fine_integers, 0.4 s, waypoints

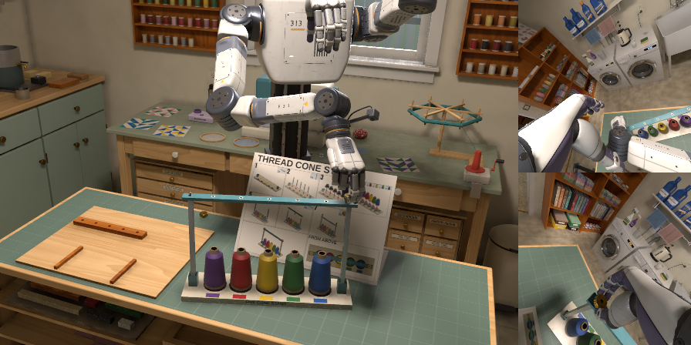R 668 -23 295, 1 0 -100, 99 11 1, 18, tips 14 28 125, 24 62 126, 7 60 126, -10 43 56, -22 42 51. L 558 -96 635, 0 0 -100, -100 0 0, 96, tips 15 12 123, 21 -106 124, 4 -106 125, -13 -107 122, -28 -104 102. Base. Camera 1734 -419 840, -90 15 -40, 16 99 2
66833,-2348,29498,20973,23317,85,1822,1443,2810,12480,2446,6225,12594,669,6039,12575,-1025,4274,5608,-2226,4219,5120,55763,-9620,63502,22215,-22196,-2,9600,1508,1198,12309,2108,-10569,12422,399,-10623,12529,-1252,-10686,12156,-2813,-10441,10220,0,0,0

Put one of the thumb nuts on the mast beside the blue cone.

66709,-2411,29382,27463,15260,29,377,1786,3899,12215,2272,5420,12368,662,5821,12478,-1058,4222,5585,-2189,4224,5119,55736,-9618,63511,22214,-22198,4,9600,1508,1198,12309,2108,-10569,12422,399,-10623,12529,-1252,-10686,12156,-2813,-10441,10220,0,-10,1
